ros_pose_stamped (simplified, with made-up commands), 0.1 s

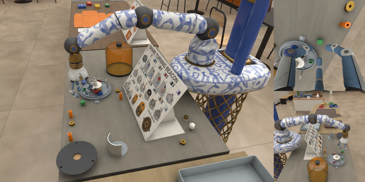R 698 28 80, -1 0 -100, 97 -23 -1, 40, tips 0 -28 147, 24 14 146, -25 14 146. Base. Camera 635 894 722, -20 -77 -60, -97 23 4
pose: {position: {x: 0.6977, y: 0.0280, z: 0.0795}, orientation: {x: -0.785, y: -0.620, z: 0.002, w: 0.005}}
gripper: {position: 0.0404}
thumb: {thumb_x: 0.0000, thumb_y: -0.0281, thumb_z: 0.1465}
index: {index_x: 0.0245, index_y: 0.0139, index_z: 0.1462}
middle: {middle_x: -0.0248, middle_y: 0.0139, middle_z: 0.1462}
base: {forward: 0.0000, left: 0.0000, turn_left: 0.000}

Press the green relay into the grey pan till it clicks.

pose: {position: {x: 0.6971, y: 0.0270, z: 0.0679}, orientation: {x: -0.809, y: -0.587, z: 0.001, w: 0.004}}
gripper: {position: 0.0400}
thumb: {thumb_x: 0.0000, thumb_y: -0.0287, thumb_z: 0.1465}
index: {index_x: 0.0248, index_y: 0.0142, index_z: 0.1464}
middle: {middle_x: -0.0249, middle_y: 0.0138, middle_z: 0.1461}
base: {forward: -0.0001, left: -0.0001, turn_left: 0.000}
